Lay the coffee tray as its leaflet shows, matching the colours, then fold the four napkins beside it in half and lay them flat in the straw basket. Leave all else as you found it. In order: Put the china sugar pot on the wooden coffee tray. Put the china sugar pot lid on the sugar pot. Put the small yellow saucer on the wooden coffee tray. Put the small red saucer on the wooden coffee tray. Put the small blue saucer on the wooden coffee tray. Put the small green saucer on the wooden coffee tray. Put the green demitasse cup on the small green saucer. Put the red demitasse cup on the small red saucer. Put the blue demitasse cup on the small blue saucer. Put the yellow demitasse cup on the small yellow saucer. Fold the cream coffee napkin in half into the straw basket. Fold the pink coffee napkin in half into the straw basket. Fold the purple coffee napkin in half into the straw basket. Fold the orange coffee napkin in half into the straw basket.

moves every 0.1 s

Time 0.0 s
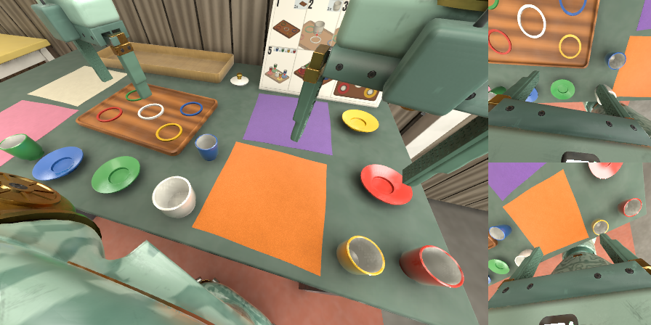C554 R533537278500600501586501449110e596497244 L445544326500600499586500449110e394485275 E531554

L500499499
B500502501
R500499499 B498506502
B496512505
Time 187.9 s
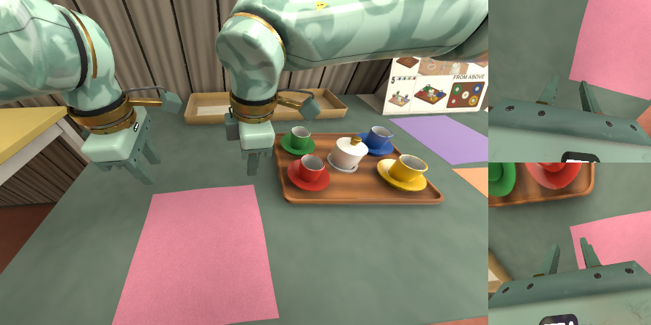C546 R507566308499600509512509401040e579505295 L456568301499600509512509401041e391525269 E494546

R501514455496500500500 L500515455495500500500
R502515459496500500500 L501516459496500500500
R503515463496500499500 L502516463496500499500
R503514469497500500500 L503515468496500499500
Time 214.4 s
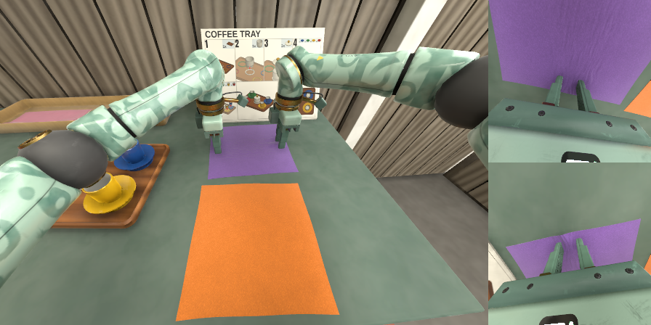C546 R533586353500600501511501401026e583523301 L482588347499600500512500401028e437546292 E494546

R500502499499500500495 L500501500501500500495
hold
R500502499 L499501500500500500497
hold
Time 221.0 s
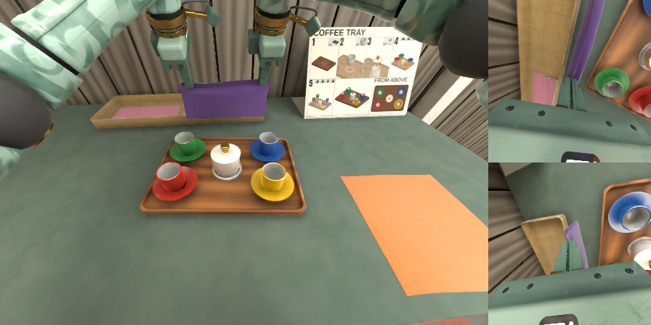C546 R517543369496594534509534406002e566506297 L466545364496594534509534406002e433524290 E494546

B500523500
B500513500
hold
hold
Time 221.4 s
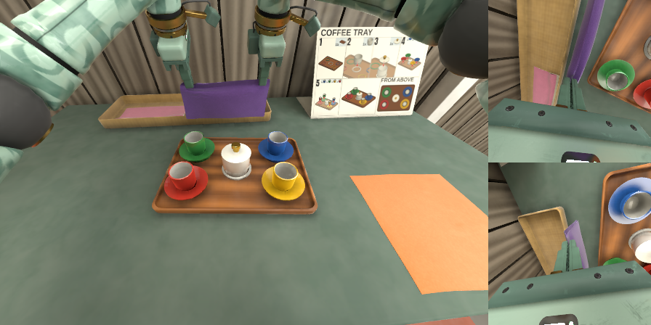C546 R517543369496594534509534406002e566506297 L466545364496594534508534406002e432524290 E494546

hold
hold
hold
hold
hold
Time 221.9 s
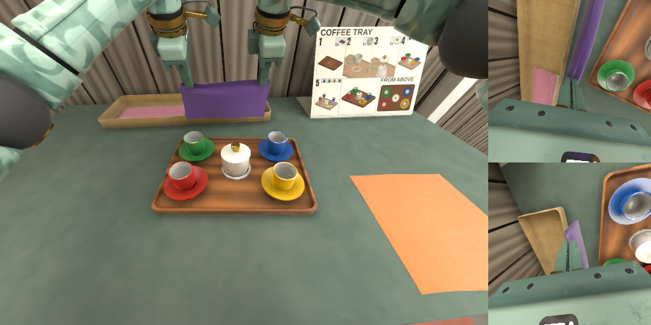C546 R517543369496594534509534406002e566506297 L466545363496594534508534406002e433524290 E494546

R499499506504500500500 L499499506504500500500
R498500514508500501500 L498500515508500501500
R497501521511500501500 L498501522512500501500
R497501526514500501500 L498501526514500501500
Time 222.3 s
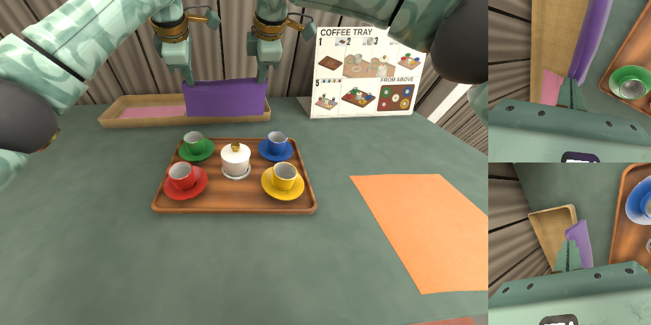C546 R516544375495590543508543410002e566507298 L465546370495590543508544410002e433527291 E494546

R497501529516500502500 L497500528516500501500
R497500531517500502500 L497500530517500501500
R496500531518500502500 L497500531518500501500
R496500530518500502500 L496500531518500501500
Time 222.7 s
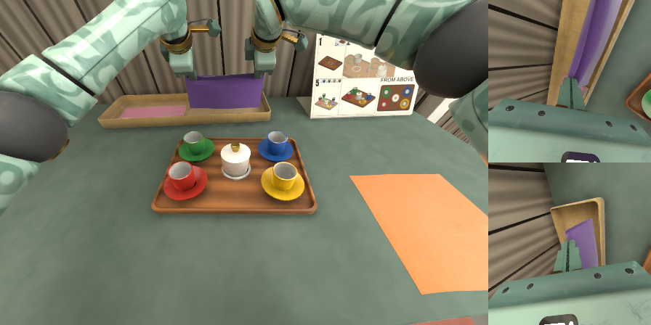C546 R514545390493575566507566425002e566512299 L464546384493575566507566425002e432531291 E494546

R496499530517500502500 L496500530518500502500
R496499530517500501500 L497499530518500502500
R496500530518500501500 L497500530517500501500
R497499530518500502500 L497500529517500501500
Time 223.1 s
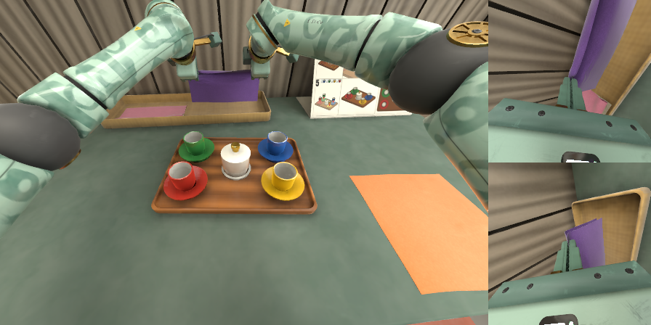C546 R513545403493556582505583444002e563518302 L462547398491556582505583444002e433535292 E494546

R497501529517500502500 L498501528518500501500
R497503527517500502500 L498504527517500501500
R497507525516499502500 L498508525516501501500
R497510523515499501500 L499512523515500501500
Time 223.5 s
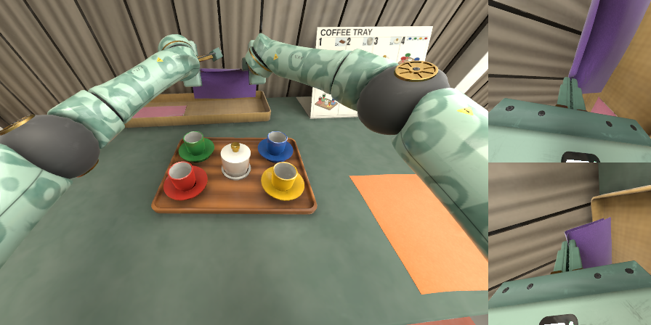C546 R512548415491535593503594465002e558527303 L461550410491535593503594465002e437540292 E494546

R497512520513500501500 L499513520512500501500
R498512517511500501500 L500513516510500501500
R499510513509500501500 L500513512508500501500
R500507508507501501500e461523490 L500509508507500501500
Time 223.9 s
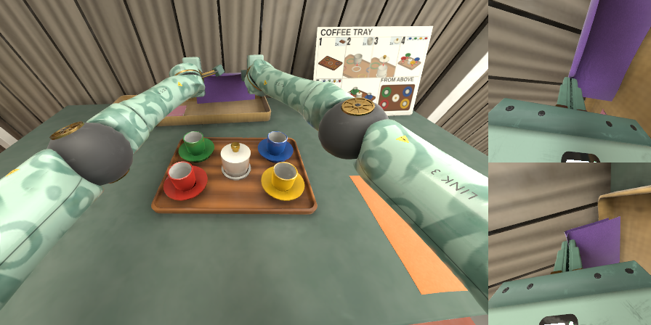C546 R511553422490521597502598479002e546539302 L460555417491521597501598479002e449543292 E494546

Re471515491 L500503503
R500500499502500500500
hold
hold
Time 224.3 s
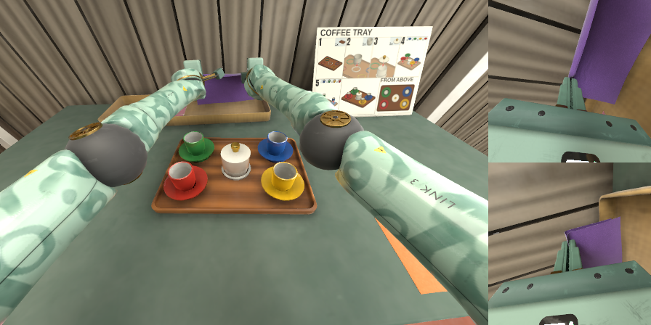C546 R511554423491519598502598481002e539543300 L460556418491519598501598481002e455543292 E494546

hold
hold
hold
hold
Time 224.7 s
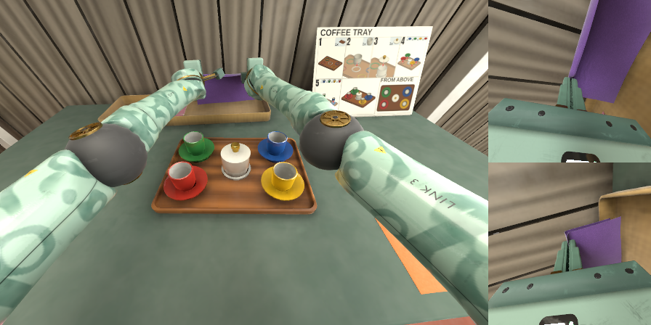C546 R511554423491519598502598481002e539543300 L460556418491519598501598481002e455543292 E494546

hold
hold
hold
hold
